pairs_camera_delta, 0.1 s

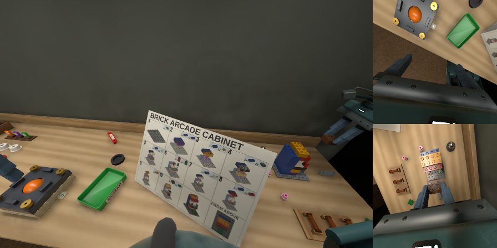R 518 47 444, -27 75 61, 14 -59 79, 30. L -435 117 269, 1 80 60, 99 -9 10, 110. Base. Camera 1357, 0 -80 -59

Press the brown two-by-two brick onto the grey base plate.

R: position x=-1 y=+32 z=+25 rotation rx=-0.1 ry=+0.0 rz=+0.0 grip=-11 | L: position x=+0 y=+0 z=+0 | base forward=+0 left=+0 turn_left=+0.0
